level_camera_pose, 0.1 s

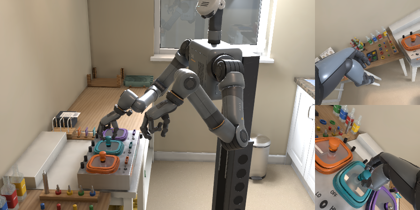R -237 753 1486, 0 100 1, -98 0 -18, 31, tips 17 25 124, 26 73 124, 6 73 125, -13 41 60. L -2 526 1066, 0 100 1, 96 0 27, 36, tips 17 -20 124, 26 -73 124, 6 -73 124, -13 -40 67. Base. Camera 1767, 0 36 93, 100 -1 0
R441688622500600501402500482031t500500500i500500500m500500500r500500500 L500632517500600501596500527036t500500500i500500500m500500500r500500500 B500500500

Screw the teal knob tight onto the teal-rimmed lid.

R441688621500600500422500438034t500497500r500499504 L500632516500600501596500527037m500499500
